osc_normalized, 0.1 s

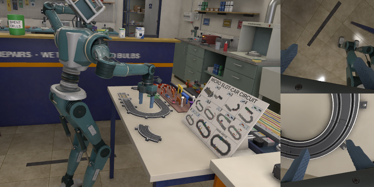R 206 -478 66, 1 0 -100, 13 -99 0, 71. L 326 445 320, 0 0 -100, 0 -100 0, 110. Base. Camera -694 -1444 581, 62 71 -33, 76 -64 6

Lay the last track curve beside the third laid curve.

[-0.080, -0.083, 0.000, 0.000, 0.006, 0.107, -0.29, 0.000, 0.000, 0.000, 0.000, 0.000, 0.000, -1.00, 0.000, 0.000, 0.000]
